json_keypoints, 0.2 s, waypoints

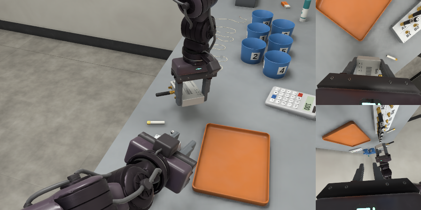R 546 155 170, 15 93 -34, -97 21 14, 26. L 497 423 72, 0 -5 -100, -79 -61 3, 64. Camera 664 -302 642, -27 73 -63, 94 34 0
{"right": {"points": [528.7, 43.4, 211.6, 568.9, 149.9, 166.9, 524.1, 159.5, 173.6]}, "left": {"points": [497.0, 429.1, 191.5, 463.1, 397.2, 73.1, 529.9, 449.0, 70.2]}}

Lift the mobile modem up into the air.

{"right": {"points": [530.5, 45.0, 209.3, 566.4, 149.2, 156.6, 529.3, 163.7, 180.2]}, "left": {"points": [524.3, 412.8, 200.3, 496.3, 372.8, 84.5, 547.5, 426.5, 77.6]}}
